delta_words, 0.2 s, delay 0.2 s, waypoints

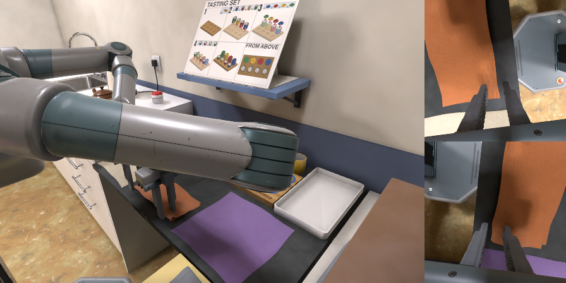R -162 523 579, 0 100 0, 73 0 69, 30. L -293 523 721, 0 100 0, -73 -1 -68, 30. Base. Camera 1331, -2 45 89, 100 4 0

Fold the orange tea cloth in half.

R left 8 up 20 near 7 tipnear 2 tipleft 3 L left 8 up 20 near 7 tipnear 1 tipleft 2 B500500500
